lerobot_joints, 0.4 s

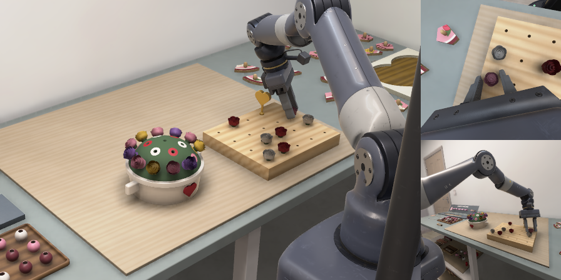R joints 26 71 40 -20 82 127, 560 -327 60, -33 -21 -92, -53 85 0, 40. Torso joints 530. Base. Camera -461 935 881, 63 -60 -50, -68 -74 3
{"j1.pos": 26.0, "j2.pos": 70.8, "j3.pos": 40.0, "j4.pos": -19.7, "j5.pos": 82.2, "j6.pos": 126.6, "grip.pos": 36, "t1.pos": 530.5, "forward.pos": 0.0, "left.pos": 0.0, "turn_left.pos": 0.0}

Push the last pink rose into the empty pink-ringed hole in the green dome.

{"j1.pos": 26.0, "j2.pos": 70.8, "j3.pos": 40.0, "j4.pos": -19.8, "j5.pos": 82.3, "j6.pos": 126.6, "grip.pos": 14, "t1.pos": 530.5, "forward.pos": 0.0, "left.pos": -0.2, "turn_left.pos": 0.0}
